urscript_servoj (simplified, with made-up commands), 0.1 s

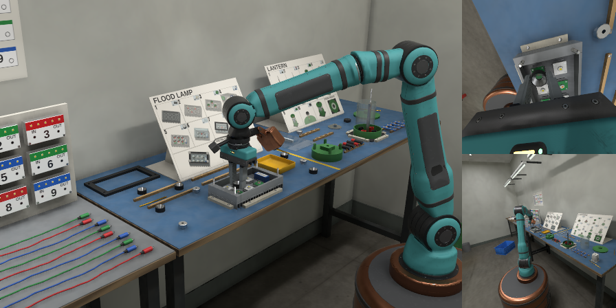R joints -53 11 97 0 72 146, 477 559 60, 0 0 -100, 100 -4 0, 29. Base. Camera -501 1696 730, 62 -70 -36, -75 -66 1
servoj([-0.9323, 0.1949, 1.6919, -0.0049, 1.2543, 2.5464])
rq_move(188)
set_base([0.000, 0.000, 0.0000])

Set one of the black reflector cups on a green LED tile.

servoj([-0.9298, 0.1930, 1.6935, -0.0049, 1.2549, 2.5438])
rq_move(211)
set_base([0.000, 0.000, -0.0002])
